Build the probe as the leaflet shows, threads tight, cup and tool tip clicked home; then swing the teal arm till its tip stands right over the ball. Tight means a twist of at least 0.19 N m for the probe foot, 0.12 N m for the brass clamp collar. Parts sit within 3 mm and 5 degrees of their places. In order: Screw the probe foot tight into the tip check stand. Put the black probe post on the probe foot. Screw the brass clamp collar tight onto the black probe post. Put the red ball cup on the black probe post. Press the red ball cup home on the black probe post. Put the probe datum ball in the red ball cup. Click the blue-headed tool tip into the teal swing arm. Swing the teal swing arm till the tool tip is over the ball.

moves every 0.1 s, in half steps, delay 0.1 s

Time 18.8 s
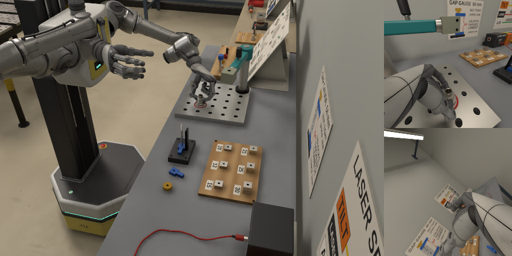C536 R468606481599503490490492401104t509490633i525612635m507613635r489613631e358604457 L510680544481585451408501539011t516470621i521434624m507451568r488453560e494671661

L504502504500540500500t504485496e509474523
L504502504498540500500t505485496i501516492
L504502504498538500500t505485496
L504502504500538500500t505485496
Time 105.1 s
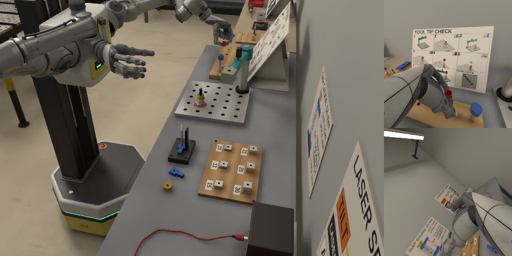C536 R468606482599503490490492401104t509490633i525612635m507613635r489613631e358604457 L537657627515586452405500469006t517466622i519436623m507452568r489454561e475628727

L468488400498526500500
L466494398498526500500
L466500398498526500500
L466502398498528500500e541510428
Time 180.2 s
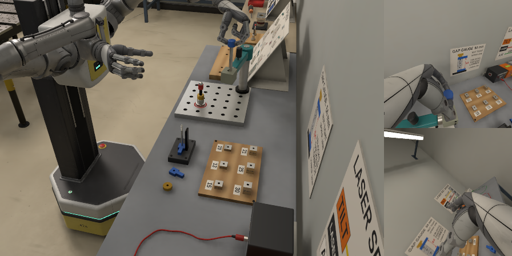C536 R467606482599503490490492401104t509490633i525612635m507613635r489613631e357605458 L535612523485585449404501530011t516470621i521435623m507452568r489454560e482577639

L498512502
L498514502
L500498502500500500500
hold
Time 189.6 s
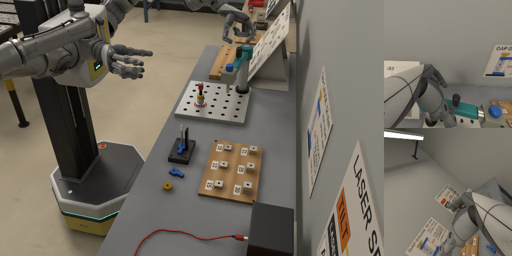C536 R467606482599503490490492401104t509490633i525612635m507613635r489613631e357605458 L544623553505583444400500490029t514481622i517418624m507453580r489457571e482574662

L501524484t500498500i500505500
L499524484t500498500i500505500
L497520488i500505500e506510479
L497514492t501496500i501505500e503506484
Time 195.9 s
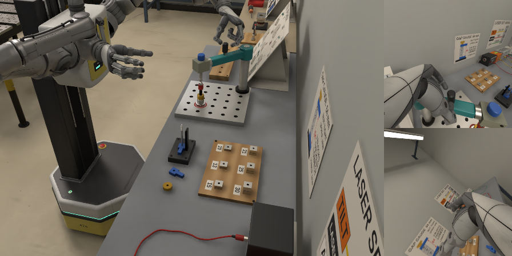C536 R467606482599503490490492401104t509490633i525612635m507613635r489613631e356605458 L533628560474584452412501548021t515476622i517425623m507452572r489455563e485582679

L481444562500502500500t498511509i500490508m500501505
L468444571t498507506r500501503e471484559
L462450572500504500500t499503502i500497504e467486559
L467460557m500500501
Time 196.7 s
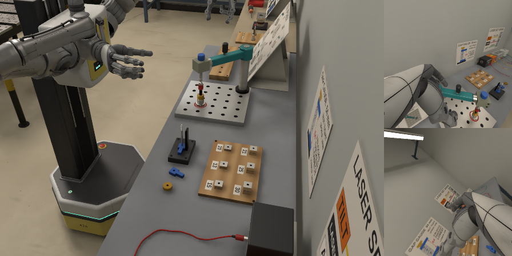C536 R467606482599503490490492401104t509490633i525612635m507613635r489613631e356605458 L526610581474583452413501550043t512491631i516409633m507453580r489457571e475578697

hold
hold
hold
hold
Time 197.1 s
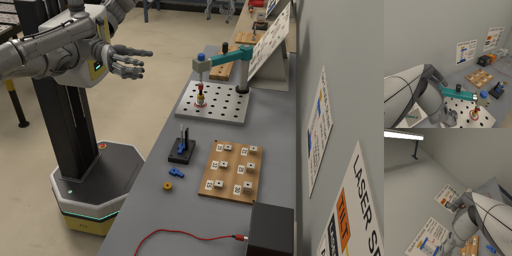C536 R467606482599503490490492401104t509490633i525612635m507613635r489613631e356605458 L525610581473584452413501550043t512490631i516409633m507453580r489457571e475578698

hold
hold
hold
hold
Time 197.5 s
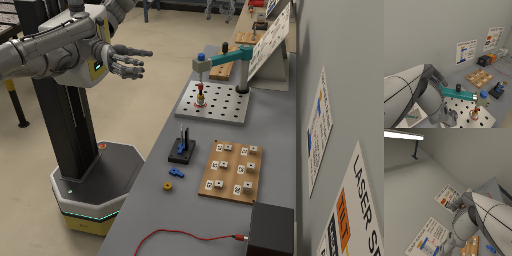C536 R467606482599503490490492401104t509490633i525612635m507613635r489613631e356605458 L525610581473584452413501550043t512490631i516409633m507453580r489457571e475578697

hold
hold
hold
hold
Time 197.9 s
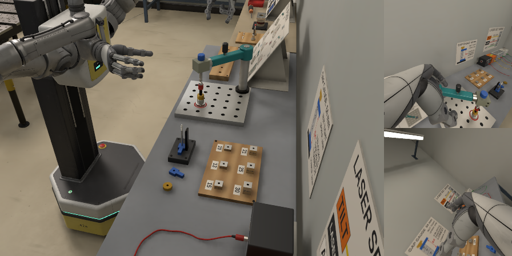C536 R467606482599503490490492401104t509490633i525612635m507613635r489613631e356605458 L525610581473584452413501550043t512490631i516409633m507453580r489457571e475578697

done
